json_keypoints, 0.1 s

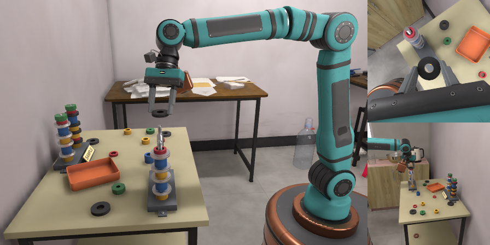R 742 216 234, 13 42 -90, 96 -28 0, 50. Camera 668 1002 489, 1 -94 -35, -100 0 -1
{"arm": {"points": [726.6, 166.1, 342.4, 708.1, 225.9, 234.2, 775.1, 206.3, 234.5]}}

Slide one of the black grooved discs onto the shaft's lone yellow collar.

{"arm": {"points": [728.6, 183.4, 332.0, 713.6, 242.0, 224.0, 772.2, 226.0, 224.2]}}
